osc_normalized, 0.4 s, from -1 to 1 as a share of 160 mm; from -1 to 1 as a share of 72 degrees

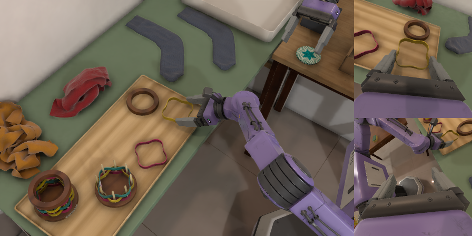R 384 -236 1091, 12 75 -65, 90 -36 -25, 94. L 643 -37 854, 84 3 -55, 4 -100 0, 85. Camera 419 622 1796, 21 -54 -82, -91 -41 4

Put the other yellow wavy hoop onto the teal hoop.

[0.000, 0.000, 0.000, 0.000, 0.000, 0.000, -1.00, 0.052, 0.309, 0.379, 0.001, 0.000, -0.069, -0.68]
